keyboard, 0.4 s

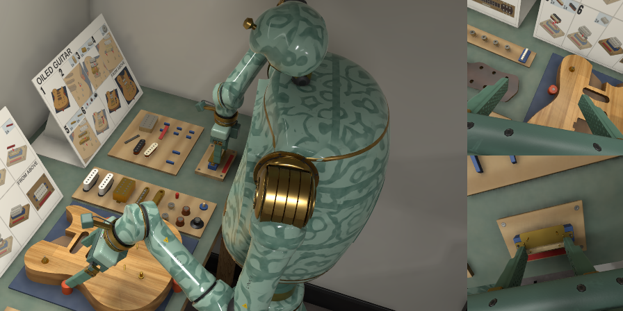R 107 1300 1563, -1 100 0, 30 0 95, 57. L -210 1186 1007, -65 76 7, 11 1 99, 110. Base. Camera 1341, 7 64 77, 99 -11 0

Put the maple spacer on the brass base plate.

R> d1 f2 z10
